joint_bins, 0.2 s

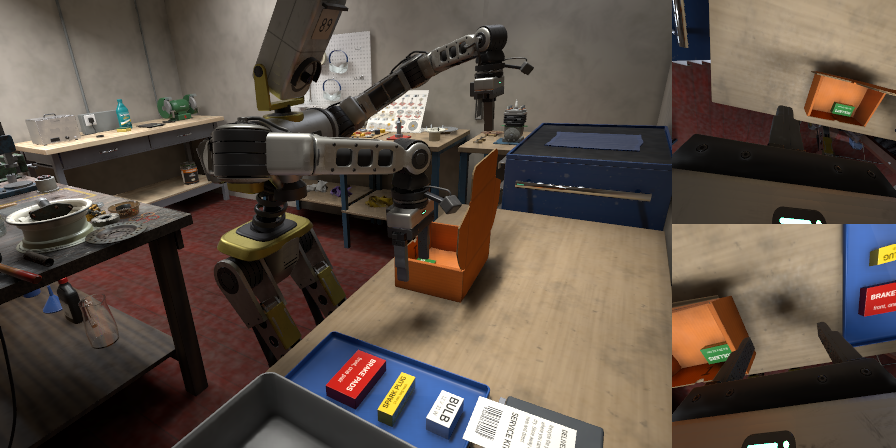R joints 106 37 -108 101 -82 78 -119, 459 -150 131, 6 0 -100, 0 -100 0, 89. L joints 132 50 -113 83 -67 100 -149, 469 307 319, 6 0 -100, 0 -100 1, 0. Torso joints 369. Base. Camera 743 -816 508, -53 76 -37, 83 55 -6

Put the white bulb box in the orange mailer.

130 140 122 111 128 126 101 195 128 128 128 127 128 128 128 0 127 128 128 128
